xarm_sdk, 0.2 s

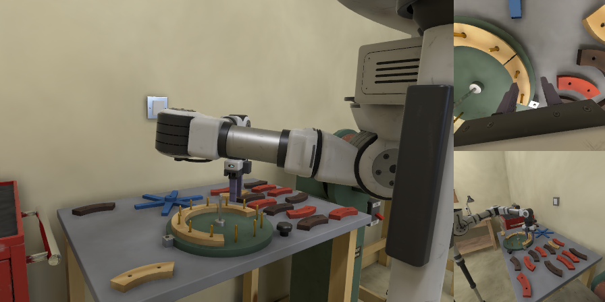R 720 -69 67, 0 0 -100, 58 -81 0, 46. Base. Camera -7 499 351, 80 -58 -15, -59 -81 3
arm.set_servo_cartesian([719.7, -69.1, 66.8, 179.8, 0.0, 35.7])
arm.set_gripper_position(355)
base.move(0.0, 0.0, 0.0)

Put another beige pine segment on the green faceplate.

arm.set_servo_cartesian([759.0, -95.6, 69.8, 179.8, 0.0, 47.7])
base.move(0.0, 0.1, 0.0)
